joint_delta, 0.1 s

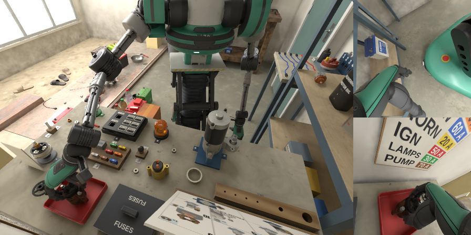R joints 48 41 -43 60 19 -76 79, 589 -477 912, 1 -1 -100, 41 -91 1, 44, tips 16 17 124, 24 76 126, 6 75 126, -10 43 56, -22 42 51. L joints -20 22 -22 51 23 -16 7, 52 312 489, -48 2 -88, -88 1 48, 96, tips 15 12 123, 21 -106 124, 4 -106 125, -13 -107 122, -28 -104 102. Torso joints 362. Base. Camera 820 -164 1447, -72 5 -70, 6 100 1

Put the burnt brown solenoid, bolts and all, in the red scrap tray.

R497501500503499501503485t501526494i499487498m500487496r500500500l501500500 L500500499499501501499500 B500500500
